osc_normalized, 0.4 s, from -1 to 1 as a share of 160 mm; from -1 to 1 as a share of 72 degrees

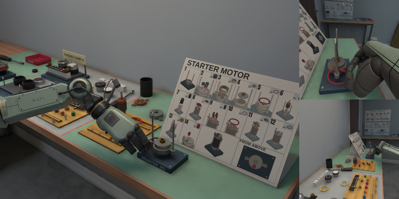R 659 105 45, 54 19 -82, 54 -83 16, 0, tips 22 48 130, 25 63 131, 8 53 78, -13 51 69. Base. Camera 764 -689 580, -10 90 -42, 99 11 -1

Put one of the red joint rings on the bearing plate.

[-0.030, 0.011, 0.018, -0.034, 0.025, 0.012, 1.00, 0.000, 0.000, 0.000, 0.000, 0.000, 0.000, 0.000, 0.000, 0.000, 0.000, 0.000, 0.000, 0.000, 0.000, 0.000]
